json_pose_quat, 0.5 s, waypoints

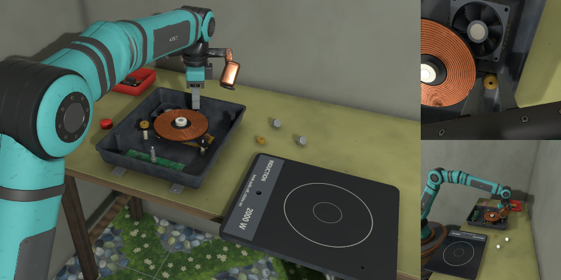R 836 346 55, 1 0 -100, 69 72 0, 22. Base. Camera 175 -365 639, 57 56 -59, 71 -70 1
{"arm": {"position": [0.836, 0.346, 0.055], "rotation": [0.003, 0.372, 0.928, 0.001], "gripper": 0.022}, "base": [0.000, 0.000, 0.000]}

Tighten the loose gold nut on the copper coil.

{"arm": {"position": [0.834, 0.345, 0.055], "rotation": [0.001, 0.735, 0.678, 0.001], "gripper": 0.037}}
